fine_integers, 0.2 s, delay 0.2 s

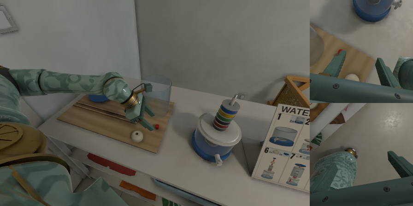R 296 -386 736, 0 0 -100, -13 -99 0, 110. L 417 262 925, 32 -47 -82, -83 -56 0, 65. Base. Head 36 42. Camera 151 49 1335, 60 44 -67, 59 -81 0
29635,-38590,73635,31321,-2120,-51,11000,41673,26205,92493,24344,-12916,7608,6517,0,0,0,6316,7385

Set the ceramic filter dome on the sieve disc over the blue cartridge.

29647,-38589,73630,31313,-2119,-50,11000,37291,34023,86390,23708,-13791,7361,6517,-1,1,1,6299,7392
